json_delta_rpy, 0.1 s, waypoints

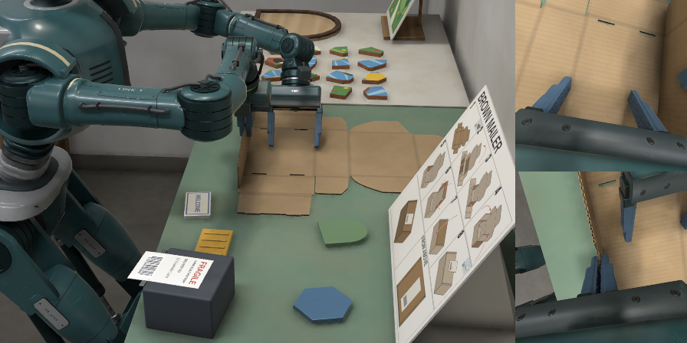R 380 103 60, 0 32 -95, 100 1 1, 3. L 481 139 18, 1 -59 -81, -100 -1 0, 89. Base. Camera 564 -1488 814, -9 88 -47, 100 9 -1

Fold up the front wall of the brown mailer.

{"right": {"position": {"x": 1.1, "y": 0.3, "z": -1.0}, "rotation": {"roll": 0.1, "pitch": -0.1, "yaw": 0.1}, "grip": 0.00}, "left": {"position": {"x": -3.8, "y": -0.1, "z": -13.8}, "rotation": {"roll": 1.2, "pitch": -0.3, "yaw": -0.7}, "grip": 0.82}, "base": {"forward": 0.1, "left": 0.3, "turn_left": 0.0}}
